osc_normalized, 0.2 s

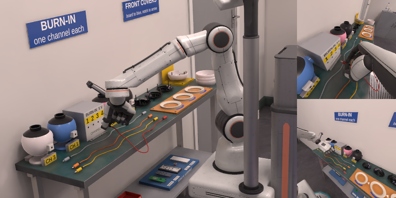R 552 169 862, 47 6 -88, 10 -100 -2, 0, tips 26 60 154, 26 85 156, 9 64 89, -14 60 80, -31 60 72. Base. Camera -492 1557 1537, 49 -82 -31, -87 -49 -7

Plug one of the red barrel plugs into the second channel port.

[0.122, -0.079, -0.043, -0.003, 0.004, -0.082, 1.00, 0.000, 0.000, 0.000, 0.000, 0.000, 0.000, 0.000, 0.000, 0.000, 0.000, 0.000, 0.000, 0.000, 0.000, 0.000, 0.000, 0.000, 0.000]
